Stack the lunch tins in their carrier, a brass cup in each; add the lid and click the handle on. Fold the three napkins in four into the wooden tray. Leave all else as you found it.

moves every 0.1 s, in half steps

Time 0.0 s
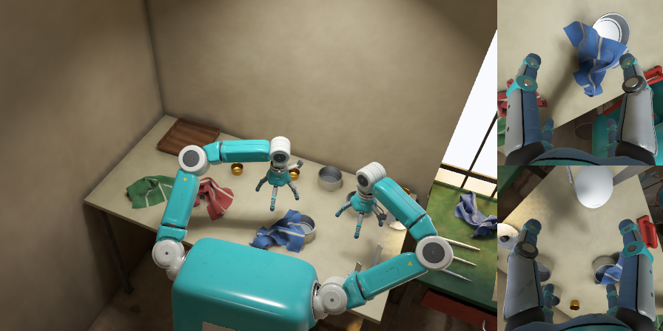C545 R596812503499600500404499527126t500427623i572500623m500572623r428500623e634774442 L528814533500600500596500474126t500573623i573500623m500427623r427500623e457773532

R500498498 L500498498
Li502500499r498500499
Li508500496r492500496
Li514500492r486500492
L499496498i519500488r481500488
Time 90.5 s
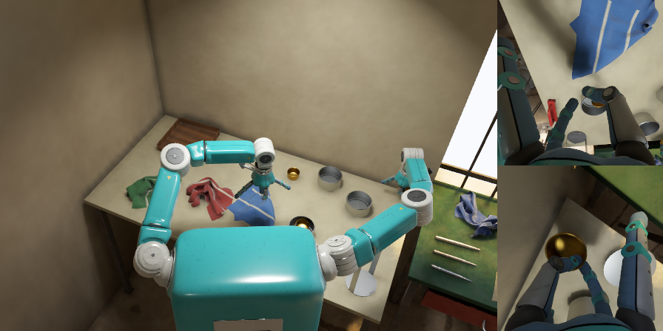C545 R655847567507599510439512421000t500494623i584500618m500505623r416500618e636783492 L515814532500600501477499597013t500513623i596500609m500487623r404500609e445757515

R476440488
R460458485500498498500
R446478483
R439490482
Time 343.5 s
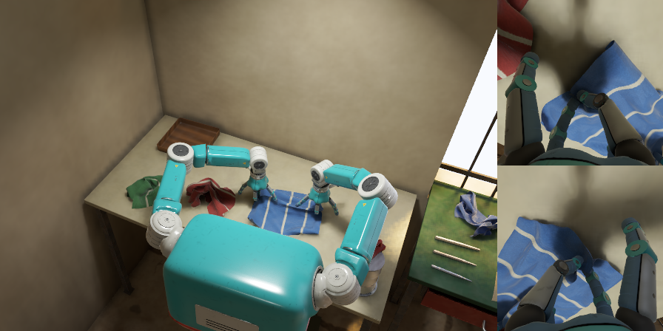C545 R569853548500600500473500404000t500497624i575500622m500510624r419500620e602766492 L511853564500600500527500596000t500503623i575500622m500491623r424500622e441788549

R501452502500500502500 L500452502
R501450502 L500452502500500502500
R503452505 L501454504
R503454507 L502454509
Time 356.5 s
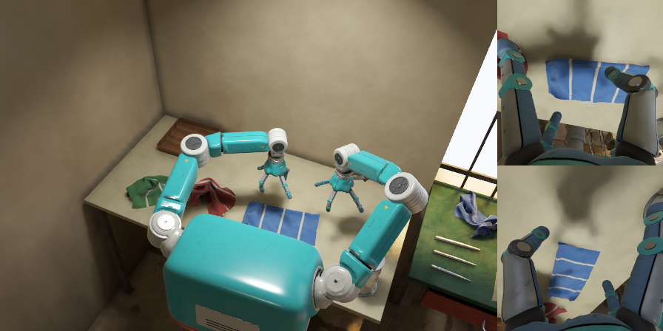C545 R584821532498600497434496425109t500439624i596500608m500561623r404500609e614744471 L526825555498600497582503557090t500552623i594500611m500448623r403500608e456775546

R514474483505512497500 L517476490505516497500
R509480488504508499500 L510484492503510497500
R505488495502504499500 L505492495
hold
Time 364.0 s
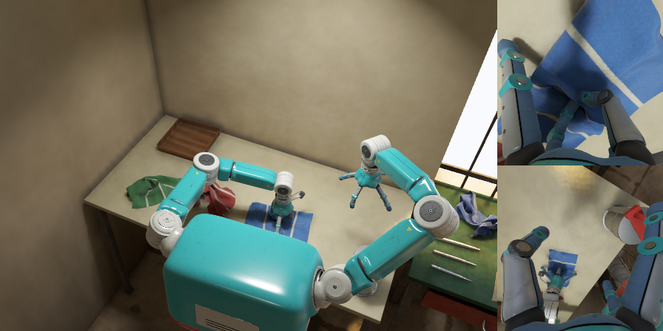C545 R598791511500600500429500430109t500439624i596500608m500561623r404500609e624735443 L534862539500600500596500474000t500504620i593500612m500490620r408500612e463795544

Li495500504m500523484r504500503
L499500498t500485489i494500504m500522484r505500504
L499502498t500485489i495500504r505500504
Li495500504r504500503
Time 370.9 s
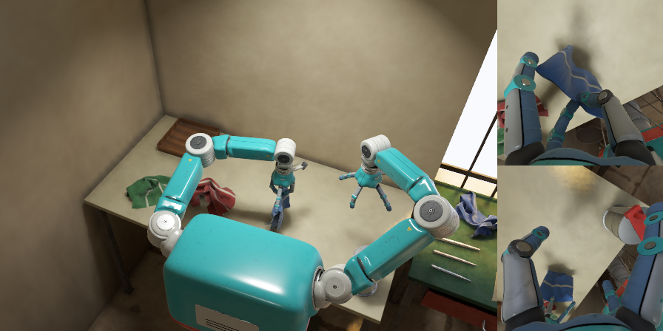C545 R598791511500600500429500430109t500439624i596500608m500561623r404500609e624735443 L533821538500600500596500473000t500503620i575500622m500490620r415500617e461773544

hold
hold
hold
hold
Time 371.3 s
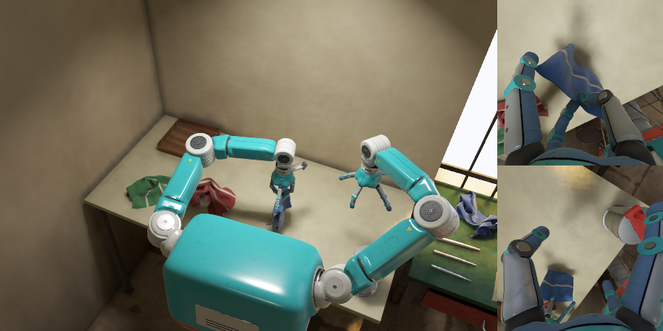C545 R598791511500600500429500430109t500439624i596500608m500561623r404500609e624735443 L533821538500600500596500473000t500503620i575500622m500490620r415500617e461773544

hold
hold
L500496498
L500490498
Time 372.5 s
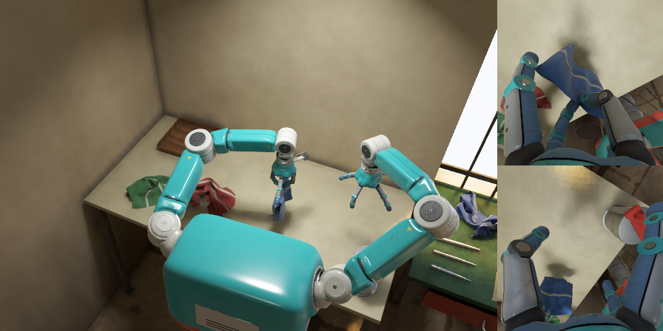C545 R598791511500600500429500430109t500439624i596500608m500561623r404500609e624735443 L533809538500600500596500473000t500503620i575500622m500490620r415500617e462766543

hold
hold
hold
B500500502
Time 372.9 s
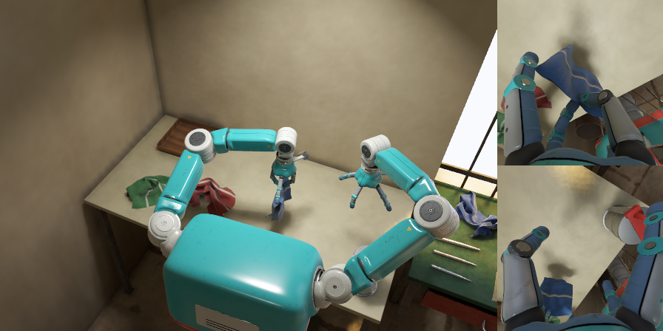C545 R598791511500600500429500430109t500439624i596500608m500561623r404500609e624735443 L533808538500600500596500473000t500503620i575500622m500490620r415500617e462766543

B500500507
B500500515
L499496498 B500500523
B500501531
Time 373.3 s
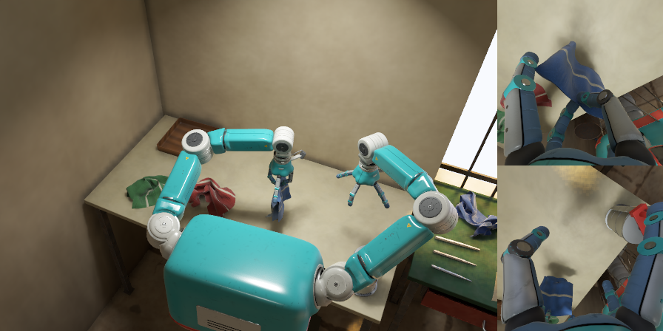C545 R595791514500600500431500427109t500439624i596500608m500561623r404500609e624735448 L529808539500600500597500477000t500503620i575500622m500490620r415500617e458766541

R498498500 L498496500 B500502537
L498498501500498500500 B500503543
B500505549
B500506555
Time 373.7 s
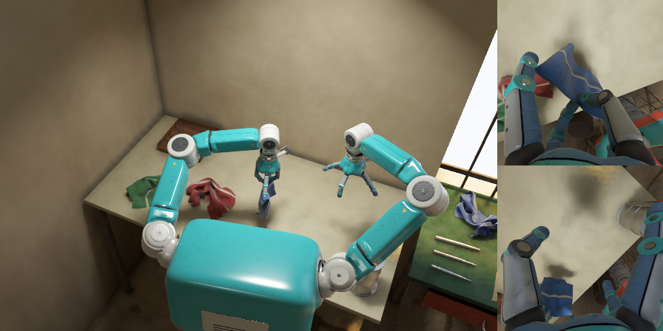C545 R586791526500600500441500419109t500439624i596500608m500561623r404500609e623735464 L517808542500600500600500490000t500503620i575500622m500490620r415500617e446766535

B500508559
R498498500 B500510565
B501513569
L498498500 B501515573
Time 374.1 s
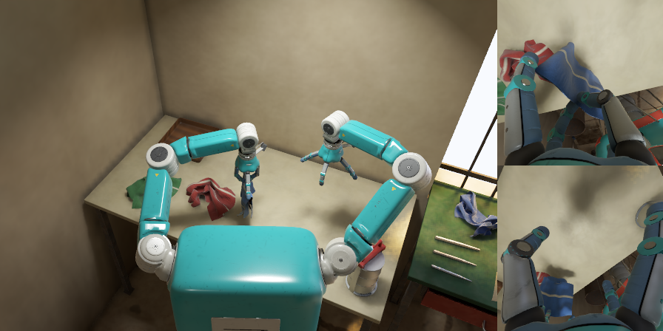C545 R568791541500600500458500409109t500439624i596500608m500561623r404500609e617735487 L498808543500600500600500510000t500503620i575500622m500490620r415500617e430766522

R500498502 B502517575
B503520579
B504523578
B503525574
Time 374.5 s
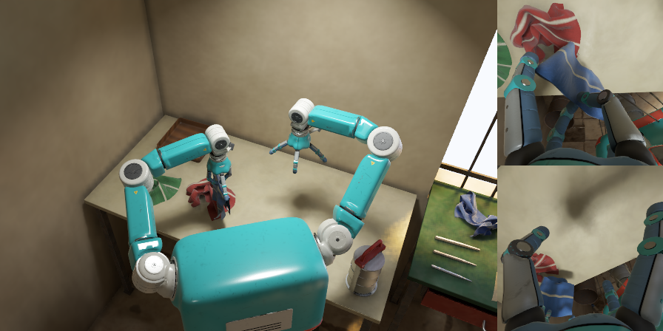C545 R541791556500600500483500402109t500439624i596500608m500561623r404500609e602735516 L472808540500600500594500534000t500503620i575500622m500490620r415500617e412766503

B503528570
B503531572
R496498499 B503533571
B502536566
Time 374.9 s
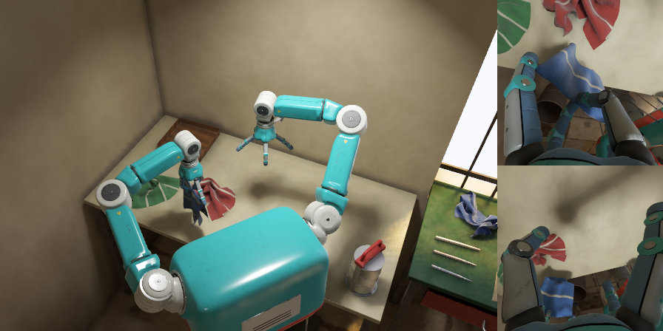C545 R512791564500600500508500400109t500439624i596500608m500561623r404500609e581735541 L449808532500600500582500557000t500503620i575500622m500490620r415500617e400766481

B502539561
B502542554
B501545549
B501547544
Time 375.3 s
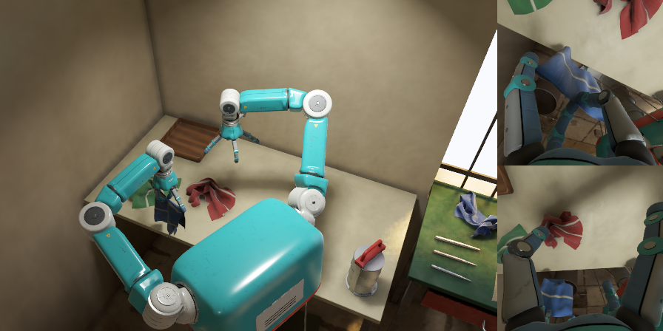C545 R483791566500600500531500405109t500439624i596500608m500561623r404500609e555735559 L429808520500600500567500574000t500503620i575500622m500490620r415500617e393766459

B500550538
R500498500 B500552532
B499554530
B499556523
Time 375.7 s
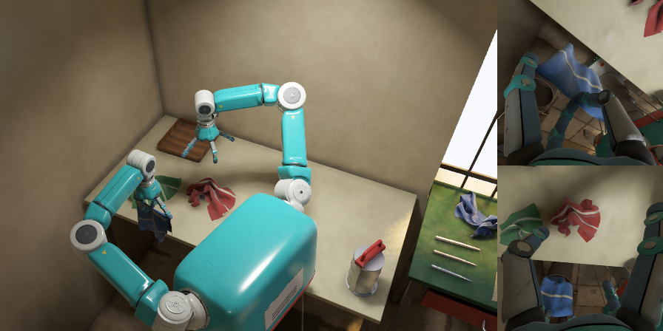C545 R463791564500600500545500411109t500439624i596500608m500561623r404500609e535735569 L417808510500600500554500584000t500503620i575500622m500490620r415500617e391766444

R502498500 B498558517
B498559510
B497561504
R505496497 B496561502
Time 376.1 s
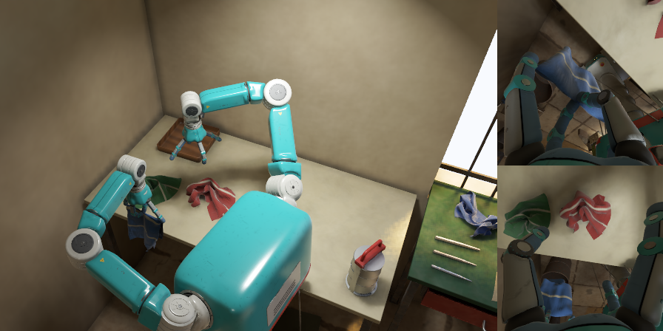C545 R454791562500600500552500414109t500439624i596500608m500561623r404500609e526735572 L412808505500600500548500588000t500503620i575500622m500490620r415500617e391766437

hold
B501562500
B513562499
B527561486
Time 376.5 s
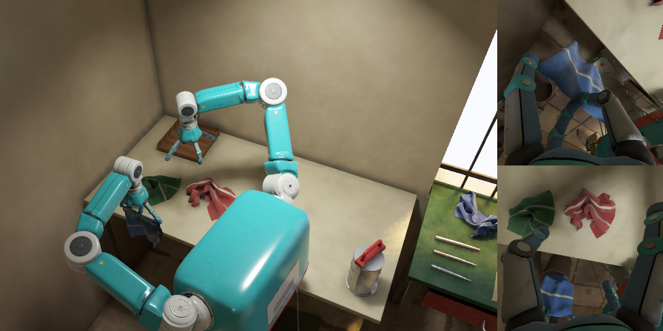C545 R448790562500600501554501416109t500439624i596500608m500561623r404500609e519735575 L408808504499600500545500589000t500503620i575500622m500490620r415500617e388766436

R496502507 B538560480
B547559479
L502496499 B553558478
B555557477
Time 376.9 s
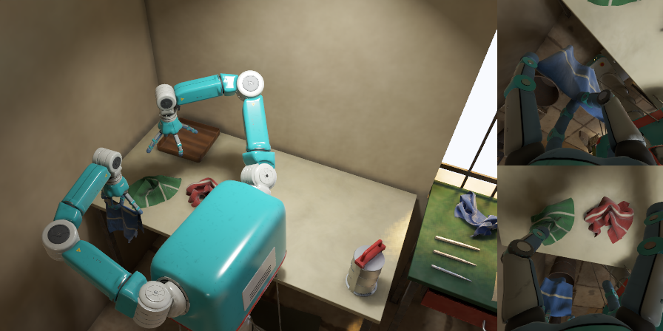C545 R428790573500600500555500416109t500439624i596500608m500561623r404500609e500735586 L388808515500600500545500589000t500503620i575500622m500490620r415500617e370766447

B552556477
B547555477
B539554476
B527554476
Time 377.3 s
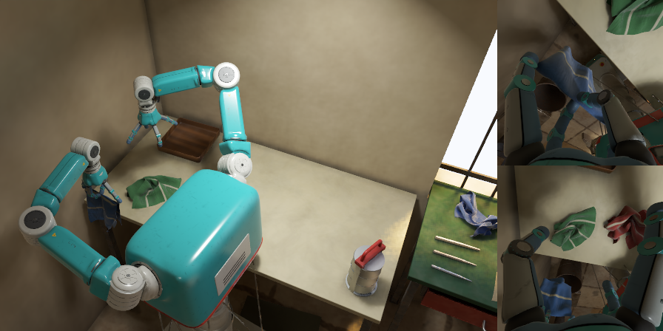C545 R409791585500600500555500416109t500439624i596500608m500561623r404500609e481735598 L369808527500600500545500589000t500503620i575500622m500490620r415500617e351766458

B512554476
B501554474
R509494496 B497554472
B495552483
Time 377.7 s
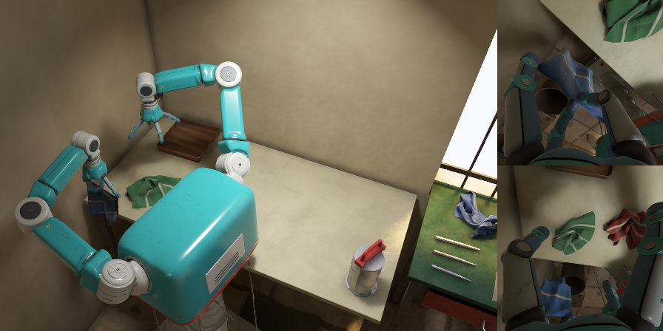C545 R413790589500600500549500413109t500439624i596500608m500561623r404500609e485735598 L370808534500600500550500586000t500503620i575500622m500490620r415500617e347766466

B495550485
B495550474
B495549465
L508496502 B494546469
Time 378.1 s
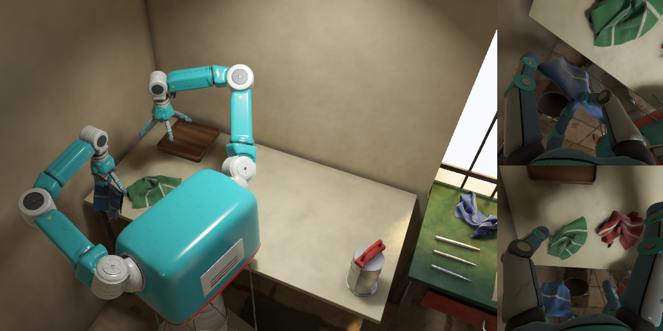C545 R424791592500600500541500409109t500439624i596500608m500561623r404500609e496735594 L376808540500600500558500581000t500503620i575500622m500490620r415500617e346766475

B494544465
L498498500500502500500 B495544450
R508498502 L508496502 B495541448
B496538447
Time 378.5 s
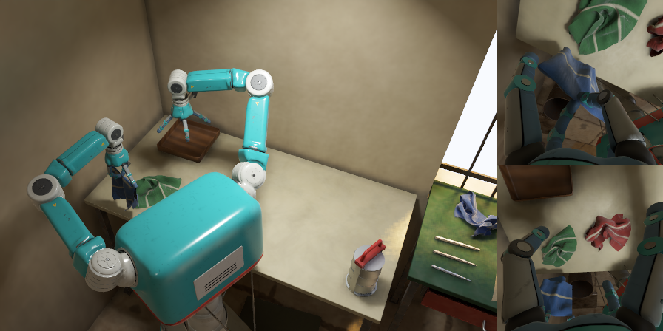C545 R442791594500600500527500404109t500439624i596500608m500561623r404500609e513735585 L386808550500600500570501571000t500503620i575500622m500490620r415500617e348766490

B496536438
R500498502 B497535426
B496531428
B497527430
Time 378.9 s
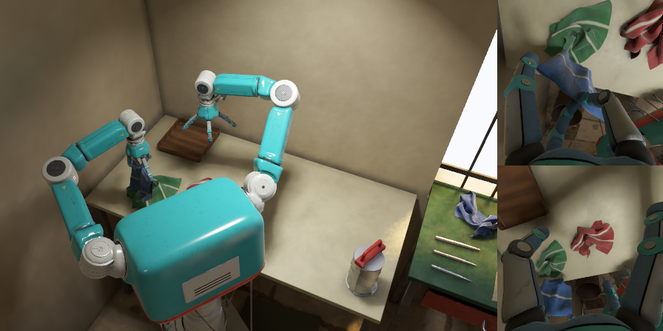C545 R467791593500600500507500400109t500439624i596500608m500561623r404500609e535735569 L404808561499600500583500555000t500503620i575500622m500490620r415500617e354766510

R498498500 L498500501 B498525424
R502498500 L501498502 B499523417
B499520415
B499516418
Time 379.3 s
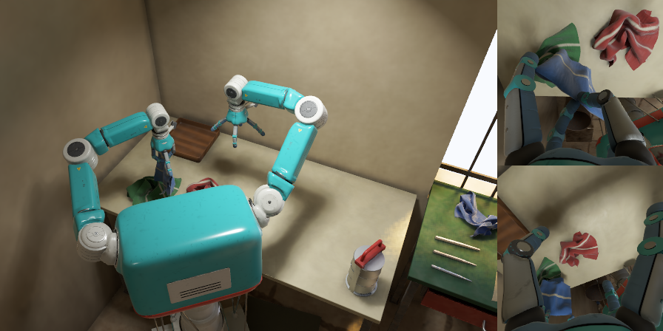C545 R494791585500600500483500401109t500439624i596500608m500561623r404500609e555735546 L425808570500600500594500534000t500503620i575500622m500490620r415500617e365766532

B500513418
L502498500 B501510419
R502498500 B502507419
B503505421
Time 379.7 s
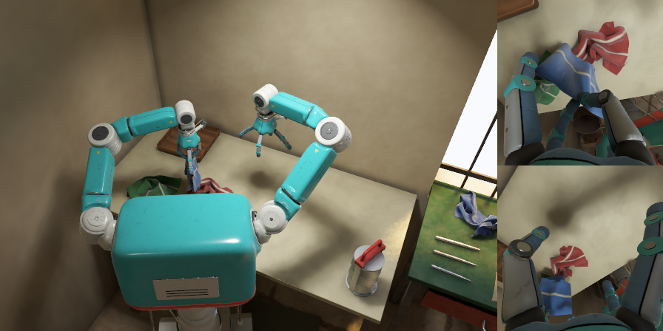C545 R519791572500600500460500408109t500439624i596500608m500561623r404500609e569735519 L449808573500600500599500511000t500503620i575500622m500490620r415500617e381766551

B503502424
B504499427
B504497433
B504494437
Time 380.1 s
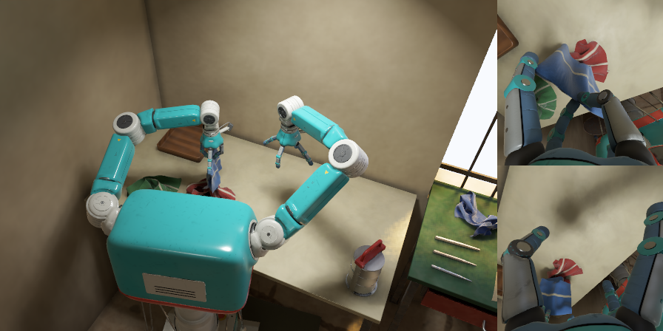C545 R538791556500600500441500419109t500439624i596500608m500561623r404500609e576735494 L470808573500600500599500489000t500503620i575500622m500490620r415500617e399766566

B503492442
B503490449
B502488457
R500498502 B501486464
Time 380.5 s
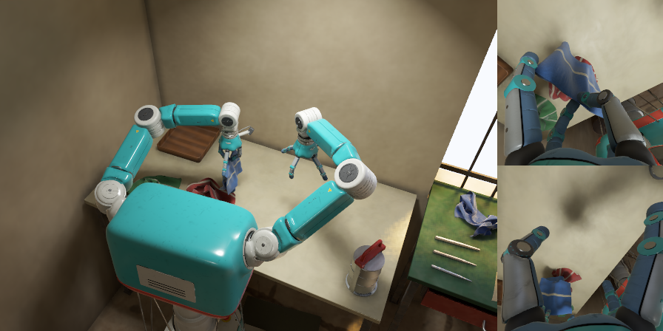C545 R551791543500600500429500430109t500439624i596500608m500561623r404500609e577735475 L486808571500600500596500473000t500503620i575500622m500490620r415500617e415766575

B501484470
B500483475
B499482485
L496496499 B499481487
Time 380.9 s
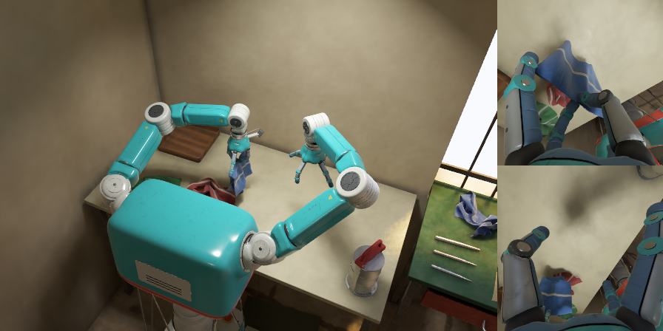C545 R556791537500600500424500435109t500439624i596500608m500561623r404500609e577735467 L493808569500600500594500466000t500503620i575500622m500490620r415500617e422766579

L497496497
R500498498
hold
hold
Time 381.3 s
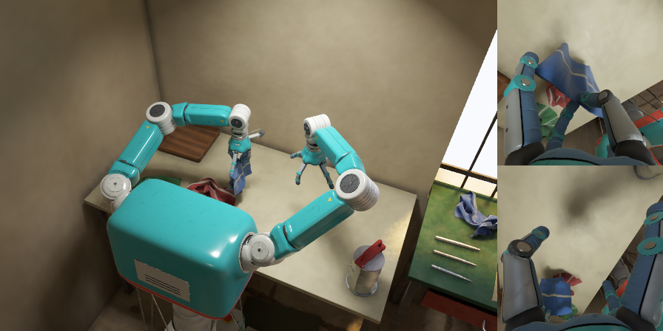C545 R556791536500600500423500436109t500439624i596500608m500561623r404500609e577735466 L494808569500600500594500465000t500503620i575500622m500490620r415500617e423766579

hold
B500500500
hold
hold
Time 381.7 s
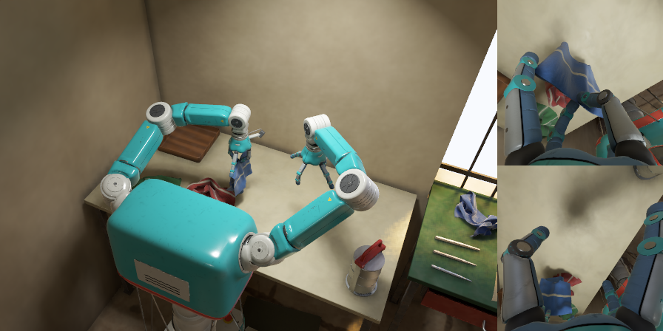C545 R556791536500600500423500436109t500439624i596500608m500561623r404500609e577735466 L494808569500600500594500465000t500503620i575500622m500490620r415500617e423766579

hold
hold
L489498510500494498500
L480498522501488496500
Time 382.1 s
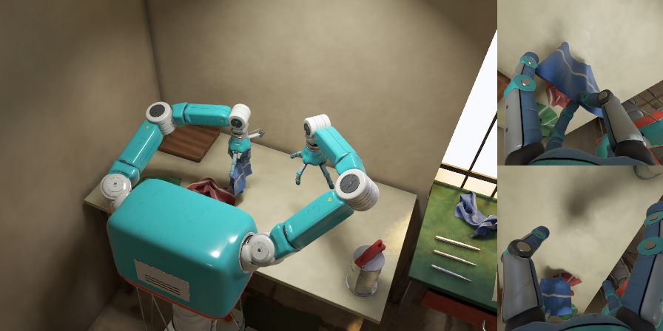C545 R556791536500600500423500436109t500439624i596500608m500561623r404500609e577735466 L493808570500600500594500466000t500503620i575500622m500490620r415500617e422766579

L469500534503482495500
L464502541504478493500
L461502544504476491500
L460500548504476491500
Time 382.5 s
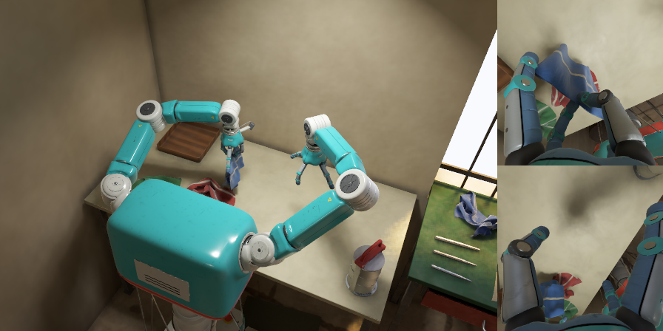C545 R556791536500600500423500436109t500439624i596500608m500561623r404500609e577735466 L486809578506600503598495481000t500503620i575500622m500490620r415500617e412767583

L458502550504474493500
L458502550504472493500
L457502552504472491500
L457502552504474491500
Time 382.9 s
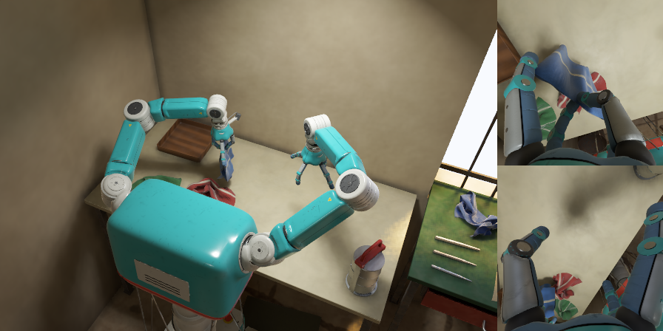C545 R556791536500600500423500436109t500439624i596500608m500561623r404500609e577735466 L477810590511599508599489501000t500503620i575500622m500490620r415500617e400768586

L457502552504474491500
L458502550504474491500
L457500552504472491500
L457502552504472491500
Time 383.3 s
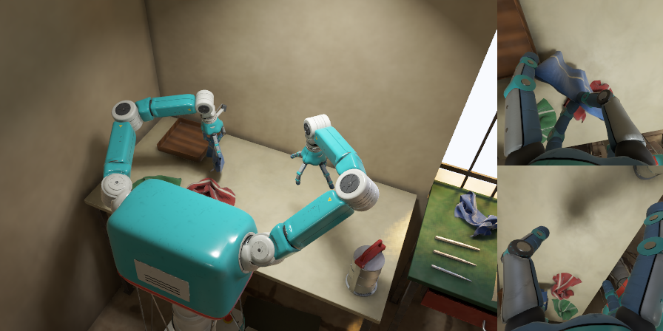C545 R556791536500600500423500436109t500439624i596500608m500561623r404500609e577735466 L468811602516598513596482521000t500503620i575500622m500490620r415500617e389770586

L458502550504474491500
L458502550504474491500
L457500552504472491500
L457502552504472491500
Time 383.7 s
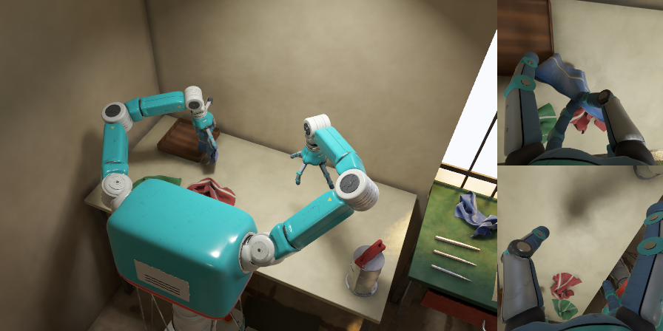C545 R556791536500600500423500436109t500439624i596500608m500561623r404500609e577735466 L459812614519596520588474540000t500503620i575500622m500490620r415500617e380772585

L457502552504474491500
L457502552506474491500
L458502550504472491500
L458502550504472491500
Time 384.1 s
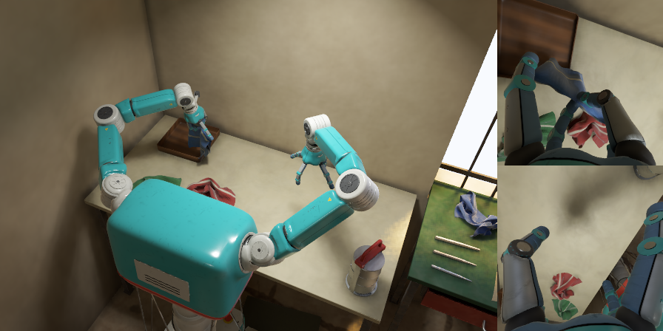C545 R556791536500600500423500436109t500439624i596500608m500561623r404500609e577735466 L450813626522594527576467556000t500503620i575500622m500490620r415500617e373773584

L458502550504474493500
L460502548504474493500
L458502550504474491500
L458502550504474491500
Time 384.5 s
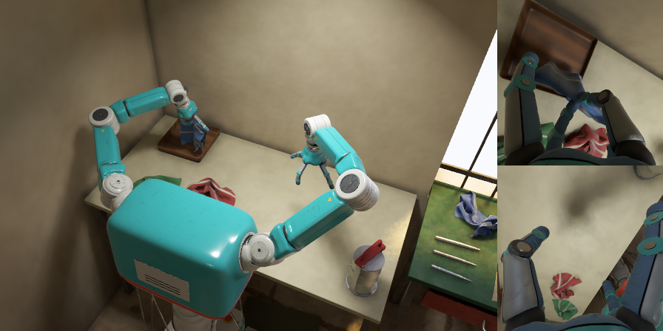C545 R556791536500600500423500436109t500439624i596500608m500561623r404500609e577735466 L441814637522592533561461568000t500503620i575500622m500490620r415500617e368775583

L458502550504472491500
L460502550506474491500e487500495
L462502547504476493500
L466500539504478493500
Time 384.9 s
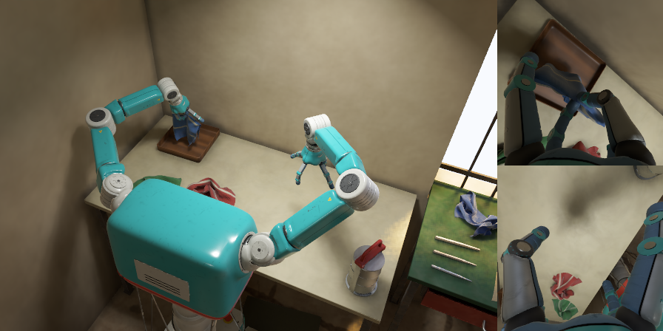C545 R556791536500600500423500436109t500439624i596500608m500561623r404500609e577735466 L432815648520589540544455578000t500503620i575500622m500490620r415500617e366775582

L475500527503484495500
L484498517503490497500
L492496508
hold
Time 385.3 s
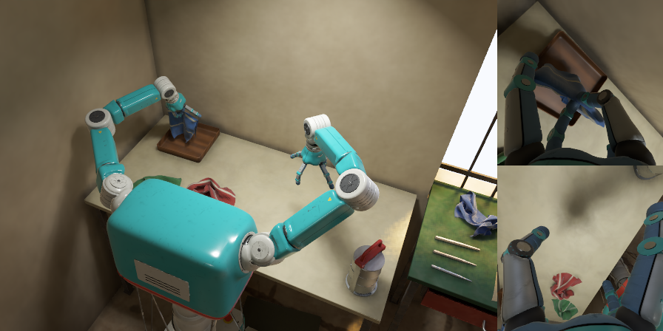C545 R556791536500600500423500436109t500439624i596500608m500561623r404500609e577735466 L429816653519588543536453580000t500503620i575500622m500490620r415500617e365776582

L500496498500500500500
hold
hold
hold
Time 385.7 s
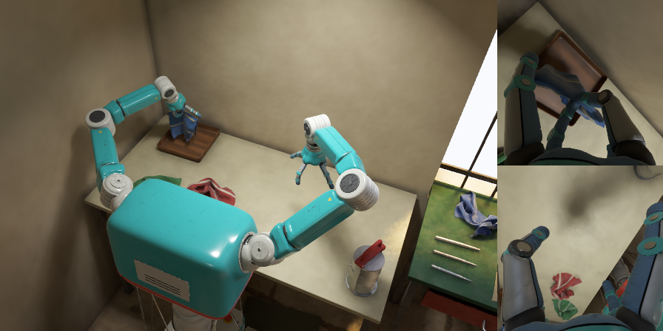C545 R556791536500600500423500436109t500439624i596500608m500561623r404500609e577735466 L429816653519588543536453580000t500503620i575500622m500490620r415500617e365776582

hold
hold
L501500502
L504504509
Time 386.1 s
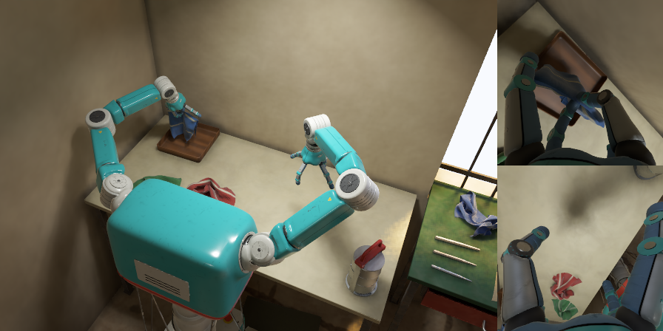C545 R556791536500600500423500436109t500439624i596500608m500561623r404500609e577735466 L429816654519588543536453580000t500503620i575500622m500490620r415500617e365776582

L508508516502498499500
L511508521
L511510525504500499500
L513510526504500499500
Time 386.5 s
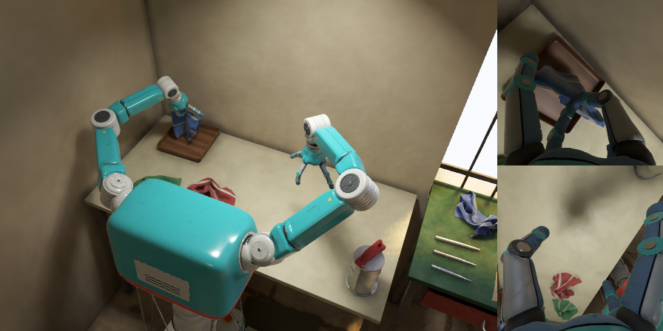C545 R556791536500600500423500436109t500439624i596500608m500561623r404500609e577735466 L431818658520587545535451580000t500503620i575500622m500490620r415500617e369778584

L513512526504498499500
L514512526504498499500
L513514526504498499500
L511516525
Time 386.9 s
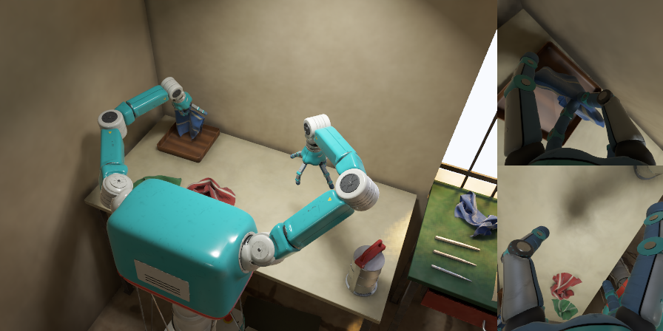C545 R556791536500600500423500436109t500439624i596500608m500561623r404500609e577735466 L434822664520586547534449579000t500503620i575500622m500490620r415500617e375781586

L510520519502500499500
L507524512503500497500
L501528504
L498530500
